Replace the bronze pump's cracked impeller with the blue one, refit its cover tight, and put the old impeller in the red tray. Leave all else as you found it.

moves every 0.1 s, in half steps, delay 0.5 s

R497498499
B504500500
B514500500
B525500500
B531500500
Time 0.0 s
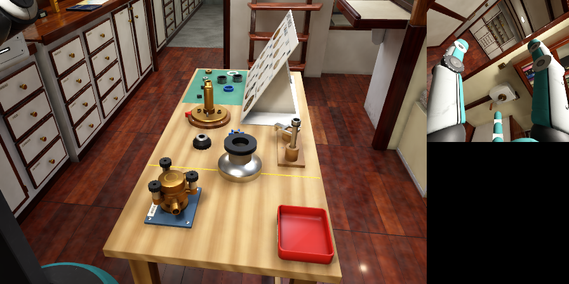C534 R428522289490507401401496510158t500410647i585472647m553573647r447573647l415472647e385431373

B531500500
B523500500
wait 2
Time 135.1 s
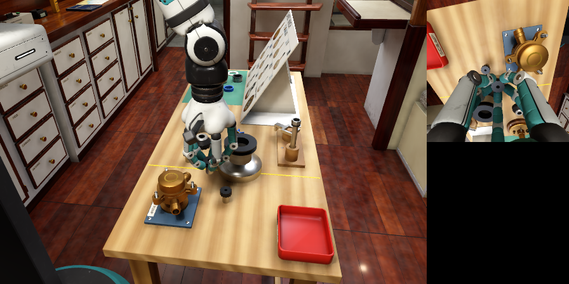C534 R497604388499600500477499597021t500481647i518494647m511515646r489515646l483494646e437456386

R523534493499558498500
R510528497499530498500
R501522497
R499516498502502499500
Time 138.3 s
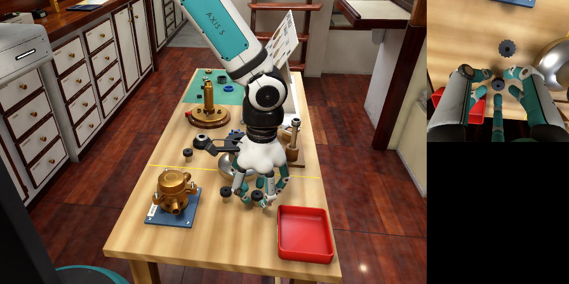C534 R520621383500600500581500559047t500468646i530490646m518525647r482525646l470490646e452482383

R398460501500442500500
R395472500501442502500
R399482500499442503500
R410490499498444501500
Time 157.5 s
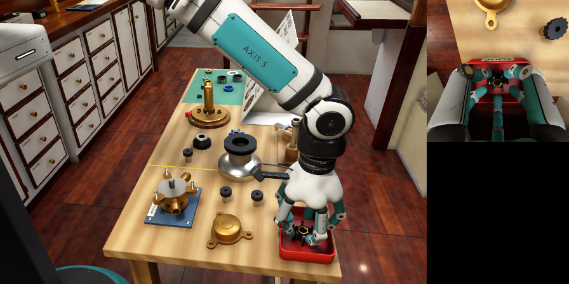C534 R541621359500600500589500545048t500468647i530490647m518525646r481526647l471491646e457501371

R495484506t500498500i502500500m502502500r499501500l498499500
R492470515502502499500t500495500i505499500m504505500r497504500l495498500
R486468536502506499500
R478474557500508500500
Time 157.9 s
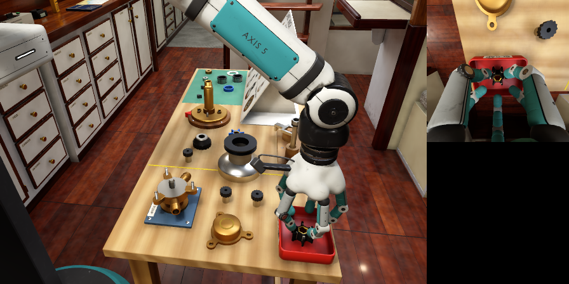C534 R541617359500600500589500545047t500468647i530490647m518525646r481526647l470491646e456498371

R475476579500506500500
R471474593500506500500
R468474598500506500500
R469474600500506500500
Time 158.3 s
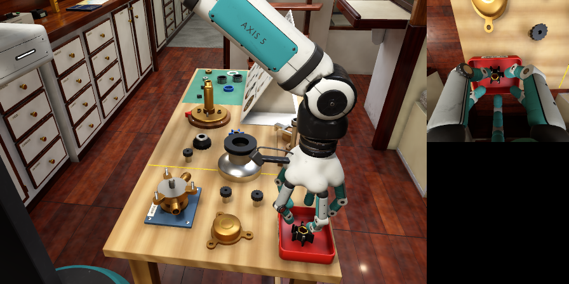C534 R540613362500600500590500544053t500465647i533490647m520528646r480528647l467489646e455495372

R469476600500508500500
R469478600502508499500
R467486601503506501500
R467494603501506502500
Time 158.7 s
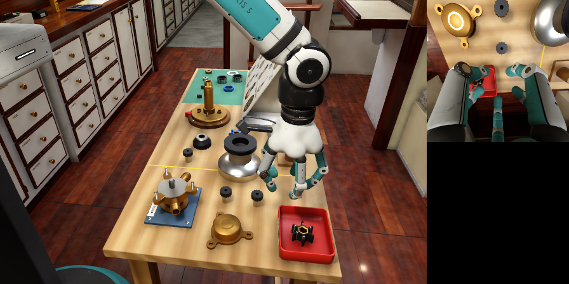C534 R534608381500600500592500539058t500463647i535489647m522530646r479530647l465489646e453484380

R468498604500506500500
R467498603502506499500
R467498603502506499500
R469502600501508502500
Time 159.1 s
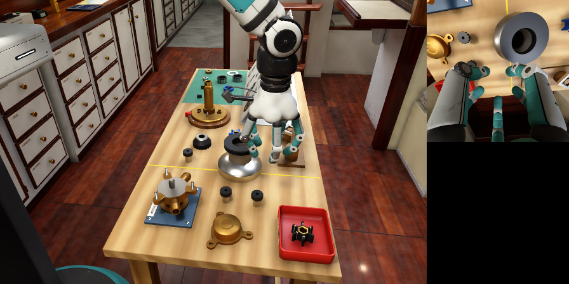C534 R528604403501600500594499534058t500463647i535489647m522530646r479530647l465489646e449476392

R471520593501508502500
R474538584502506499500
R477546566502506499500
R482544550502506499500
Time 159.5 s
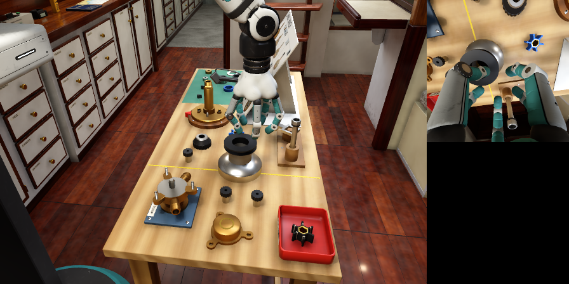C534 R520604429501600500596499528058t500463647i535489647m522530646r479530647l465489646e445474406

R489540531502504499500
R494530514502504499500
R495516504
R498502501
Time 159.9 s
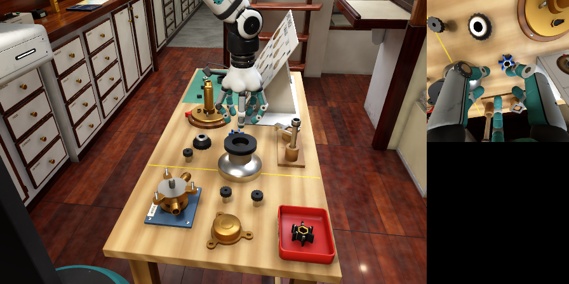C534 R515610447500600500597500524058t500463647i535489647m522530646r479530647l465489646e444478415

hold
hold
hold
hold
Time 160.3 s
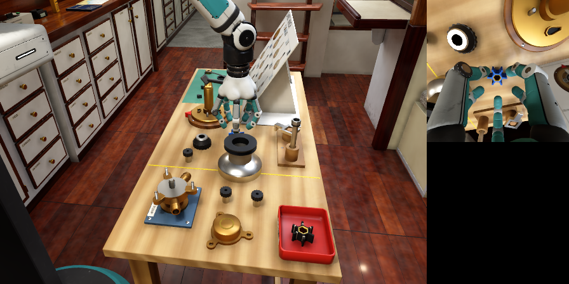C534 R513618453500600500598500520058t500463647i535489647m522530646r479530647l465489646e445486419

hold
R494510495500502500500
R494524494
R494532495500502500500
R497530499
R497522499
R497512499499500498500
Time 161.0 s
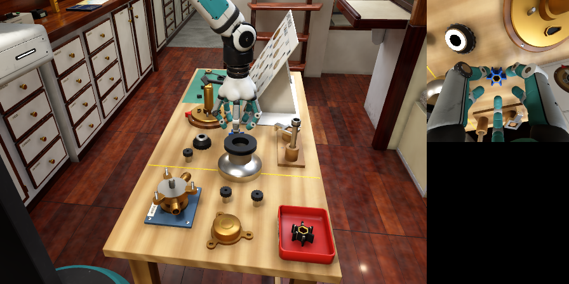C534 R513619453500600501598500520058t500463647i535489647m522530646r479530647l465489646e445486420

hold
hold
hold
Rt500504500i496501500m498498500r502497500l503501500
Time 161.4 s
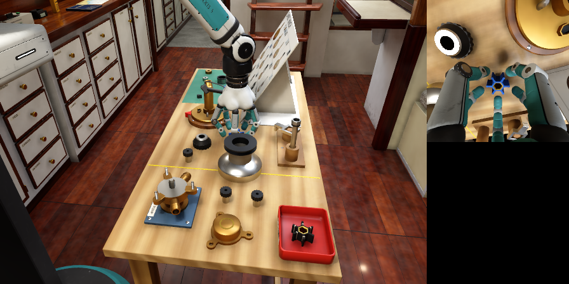C534 R513626452500600500598500519058t500463647i535489647m522530646r479530647l465489646e447491420

Rt500505500i494501500m497497500r503496500l504501500
Rt500505500m498497500r503496500l504501500
Rt500505500i494502499m498496500r503496500l504501500
Rt500505500i494502499m498496500r503496500l504501500
Rt500505500i495502500m498497500r503496500l504502500
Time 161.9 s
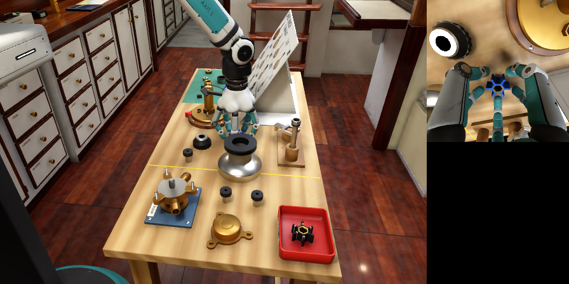C534 R513627452500600500598500519058t500463647i535489647m522530646r479530647l465489646e447492420

Rt500505500i496502500m497497500r503496500l504502500
Rt500505500i500500501m497497500r503496500l505502500
Rt500500499i500499500m500501500r503496500l500499500
Rm501500500r503495500
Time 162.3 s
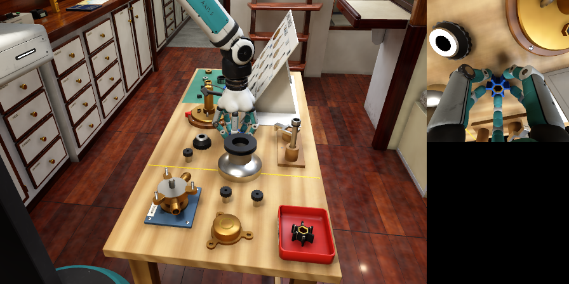C534 R513627452500600500598500519047t500470647i528491647m519526646r482525647l470490646e447492420

Rt500499499r503495499
Rr503495499
Rt500503499i495502498m497496498r502497498l505502498
Rt500506498i490504496m494493497r504495497l509503497
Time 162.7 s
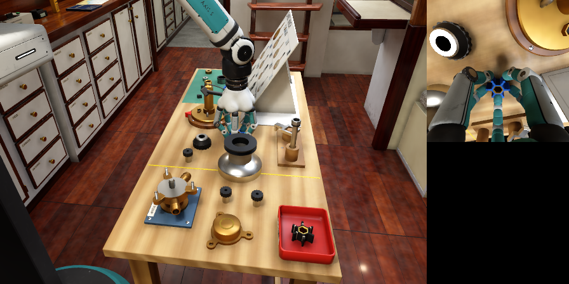C534 R513627452500600500598500519038t500474647i526492647m517525647r485520647l472492647e447492420

hold
Rm496494498r504495497
Rm498494497
Rl507501497
hold
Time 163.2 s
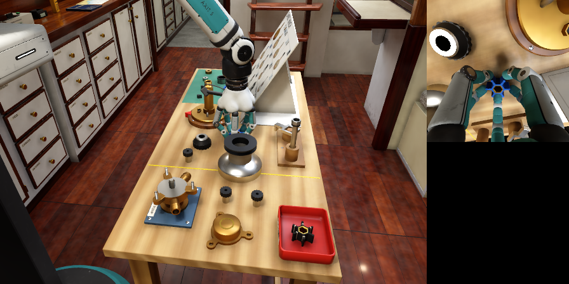C534 R513627452500600500598500519037t500472646i526491647m518524647r488517647l472491647e447492420

R497494499
R497488499
R497478497500502500500
R496468493500508500500
